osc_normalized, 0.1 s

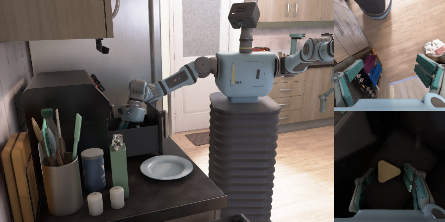R 418 -534 57, 32 -18 -93, -50 -87 0, 72. L 553 212 221, 0 0 -100, 0 100 0, 120. Camera 1483 -312 500, -96 -6 -28, -5 100 -2

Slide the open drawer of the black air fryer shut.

[-0.002, 0.001, 0.053, -0.002, -0.005, -0.006, -0.20, 0.000, 0.000, 0.000, 0.000, 0.000, 0.000, -1.00]
